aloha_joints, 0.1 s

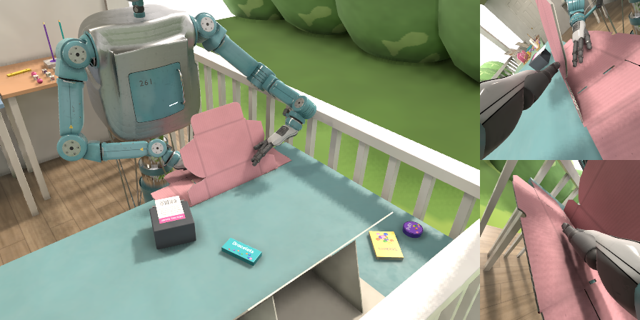R joints 18 22 -72 102 -12 -37 39, 320 49 721, 19 21 -96, 64 71 28, 30, tips 55 104 74, 27 143 98, 4 154 102. L joints 34 40 -25 75 90 -82 -82, 463 276 814, 0 -13 -99, -6 99 -13, 30, tips 59 -102 75, 27 -141 100, 4 -153 102. Torso joints 318. Base. Camera 1408 -536 1628, -69 48 -55, 58 81 -2
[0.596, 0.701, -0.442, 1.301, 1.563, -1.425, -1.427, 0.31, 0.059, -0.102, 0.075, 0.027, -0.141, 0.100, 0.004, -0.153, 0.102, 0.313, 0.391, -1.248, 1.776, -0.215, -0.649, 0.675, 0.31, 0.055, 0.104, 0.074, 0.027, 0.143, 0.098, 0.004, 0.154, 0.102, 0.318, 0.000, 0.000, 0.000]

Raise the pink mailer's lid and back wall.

[0.741, 0.677, -0.474, 1.095, 1.510, -1.469, -1.493, 0.30, 0.058, -0.102, 0.075, 0.027, -0.141, 0.099, 0.004, -0.153, 0.102, 0.342, 0.382, -1.273, 1.755, -0.153, -0.701, 0.654, 0.15, 0.054, 0.104, 0.074, 0.026, 0.141, 0.100, 0.006, 0.136, 0.118, 0.318, 0.000, 0.000, 0.000]
